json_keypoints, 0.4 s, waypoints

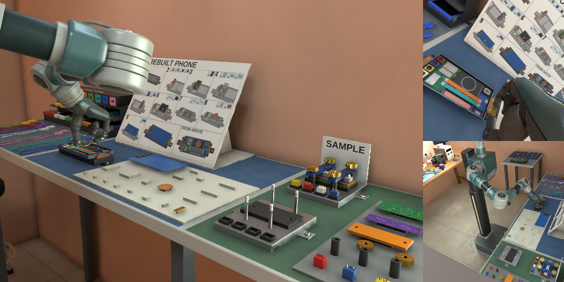R 498 47 54, -3 2 -100, 100 -1 -3, 8, tips 18 30 107, 18 63 108, 6 44 66, -10 41 59, -21 40 54. Base. Camera -48 -876 332, 72 65 -25, 68 -74 1
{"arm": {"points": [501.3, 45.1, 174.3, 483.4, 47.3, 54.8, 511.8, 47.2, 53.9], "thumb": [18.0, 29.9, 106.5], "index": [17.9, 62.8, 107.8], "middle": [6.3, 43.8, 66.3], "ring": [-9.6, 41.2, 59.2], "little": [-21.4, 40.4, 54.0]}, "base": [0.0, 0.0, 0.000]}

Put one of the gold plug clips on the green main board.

{"arm": {"points": [515.3, 139.0, 163.1, 500.8, 142.5, 43.6, 520.8, 142.2, 42.8], "thumb": [18.1, 31.7, 105.4], "index": [18.6, 58.5, 106.0], "middle": [6.3, 43.9, 66.2], "ring": [-9.6, 41.3, 59.1], "little": [-21.1, 40.4, 53.9]}}
